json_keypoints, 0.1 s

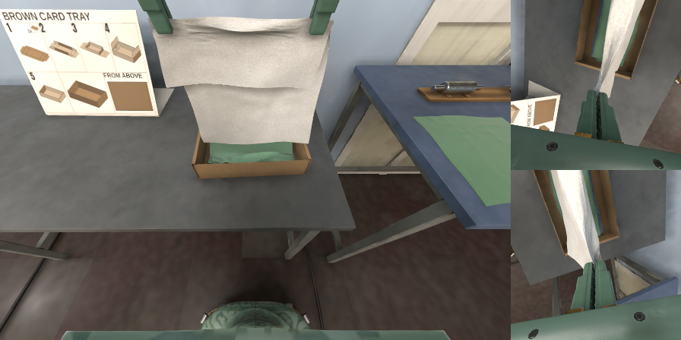R 532 -85 331, 34 2 -94, 94 4 34, 2. L 526 121 333, 34 1 -94, -94 -2 -34, 2. Base. Head 0 54. Camera 237 0 399, 58 0 -81, 0 -100 0
{"right": {"points": [490.7, -87.7, 443.6, 521.3, -85.3, 327.0, 542.2, -84.4, 334.7]}, "left": {"points": [485.3, 119.7, 446.4, 515.3, 120.7, 329.7, 536.4, 121.2, 337.2]}, "base": [0.0, 0.0, 0.000], "head": [-0.001, 0.949]}

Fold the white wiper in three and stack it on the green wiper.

{"right": {"points": [490.9, -87.4, 443.4, 522.4, -85.3, 327.2, 541.2, -84.6, 334.0]}, "left": {"points": [485.5, 120.0, 446.1, 516.5, 121.3, 329.8, 535.3, 121.8, 336.5]}, "base": [0.0, -0.1, 0.000]}
